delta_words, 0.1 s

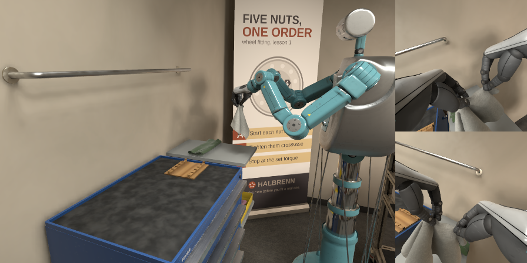R 246 197 1436, -37 88 -29, -89 -24 39, 0, tips 11 48 122, 21 47 124, 4 57 127. L 218 198 1371, -2 88 48, 88 24 -40, 0, tips 17 -40 125, 22 -54 126, 4 -52 126. Base. Camera 1439, 0 24 97, 100 1 0

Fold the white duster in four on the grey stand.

R left 15 up 7 away 6 tipaway 0t505507498i500497499m501492496 L left 16 up 7 away 5 tipaway 0t500486495i498511496m500505497 B500500500
